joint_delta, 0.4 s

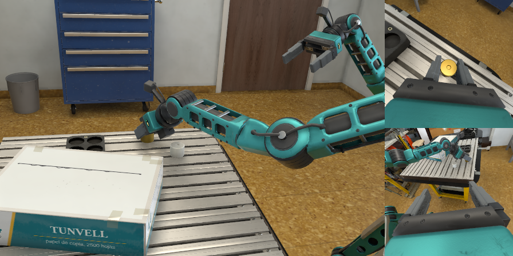R joints 21 27 2 124 -100 86 -24, 428 -131 222, 36 83 -44, 91 -42 -4, 94. L joints 54 14 -37 45 -137 41 -8, 737 182 25, 71 -24 -66, -32 -95 0, 38. Torso joints 173. Camera 130 960 527, 45 -77 -44, -85 -53 6

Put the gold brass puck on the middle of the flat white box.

R500500500501500500500500 L501506499518496513512490
